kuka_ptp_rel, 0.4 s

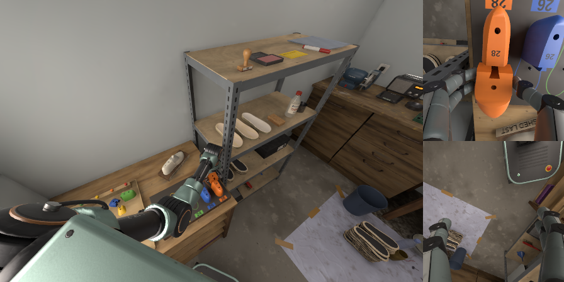R joints -45 8 132 0 -86 -76, 182 -281 937, 1 -10 -100, 15 98 -10, 126, tips 0 -75 146, 12 74 147, -12 74 147. L joints 25 -7 64 -8 -87 -34, 554 179 920, 3 2 -100, -79 61 -1, 49, tips 0 33 145, 12 -30 146, -12 -35 147. Torso joints 917. Base. Camera 128 28 1680, 65 24 -72, 35 -94 0

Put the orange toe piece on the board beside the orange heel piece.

L: PTP_REL {A1 0.30, A2 0.06, A3 -2.18, A4 0.05, A5 1.87, A6 0.27}
L: GRIP(33.8)
